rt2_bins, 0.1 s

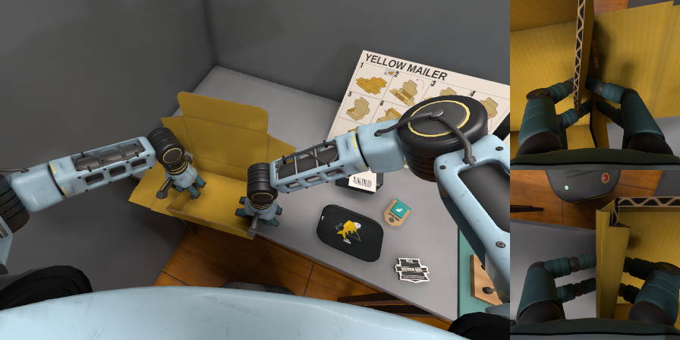R 350 16 812, 0 0 -100, 18 98 0, 4, tips 19 -3 105, 19 16 107, -19 16 107, -19 -4 105. L 415 243 819, -1 -1 -100, 32 95 -1, 0, tips 18 -7 122, 19 -21 128, -19 -7 122, -19 8 122. Base. Head 6 59. Camera 121 8 1468, 51 5 -86, 10 -99 0

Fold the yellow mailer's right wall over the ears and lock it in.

0 129 128 125 128 128 128 255 128 127 129 128 130 129 128 129 129 128 126 129 128 128 134 128 128 128 255 128 129 129 128 126 129 128 125 128 128 130 128 128 128 128 128 128
